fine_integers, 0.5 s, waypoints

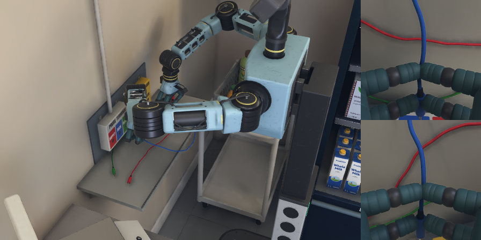R 477 -113 67, 3 0 -100, 34 94 1, 0, tips 19 -5 108, 19 6 108, -19 9 108, -19 -10 107. L 492 143 68, 3 0 -100, -7 100 0, 0, tips 19 5 109, 19 -6 109, -19 -9 108, -19 9 108. Camera -161 1224 1152, 32 -72 -62, -92 -40 -1
47686,-11303,6668,5300,30679,86,0,1857,-459,10789,1857,648,10832,-1857,948,10776,-1857,-1023,10744,49186,14331,6753,-1079,31106,33,0,1857,489,10871,1857,-647,10901,-1857,-931,10756,-1857,857,10759

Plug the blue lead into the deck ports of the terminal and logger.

50216,-10016,6623,128,31096,31,0,1857,525,9904,1857,-932,9403,-1857,-585,9459,-1857,478,9500,50238,14167,6546,-113,31047,17,0,1857,-548,9978,1857,951,9449,-1857,507,9586,-1857,-542,9592
